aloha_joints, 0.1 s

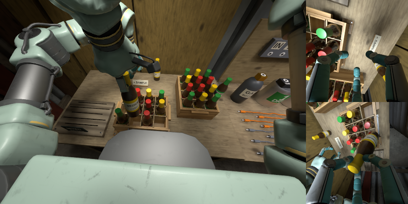R joints 126 -2 -83 110 138 -104 13, 338 113 402, 33 8 -94, -66 73 -17, 24, tips 0 -18 146, 20 13 147, -15 11 145. L joints 96 27 -90 78 -124 116 58, 579 158 250, 0 0 -100, 71 70 0, 50, tips 0 33 147, 28 -16 146, -28 -17 146. Torso joints 384. Base. Camera 98 7 627, 57 4 -82, 7 -100 0
[1.681, 0.467, -1.563, 1.368, -2.165, 2.016, 1.014, 0.35, 0.000, 0.033, 0.147, 0.028, -0.016, 0.146, -0.028, -0.017, 0.146, 2.199, -0.034, -1.453, 1.919, 2.411, -1.814, 0.227, 0.17, 0.000, -0.018, 0.146, 0.020, 0.013, 0.147, -0.015, 0.011, 0.145, 0.384, 0.000, 0.000, 0.000]

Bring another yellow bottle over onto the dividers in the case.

[1.681, 0.463, -1.564, 1.363, -2.165, 2.017, 1.013, 0.35, 0.000, 0.033, 0.146, 0.028, -0.016, 0.146, -0.028, -0.017, 0.147, 2.119, -0.090, -1.503, 1.991, 2.280, -1.758, 0.304, 0.07, 0.002, 0.009, 0.130, -0.017, -0.012, 0.117, 0.012, -0.007, 0.126, 0.384, 0.000, 0.000, 0.000]
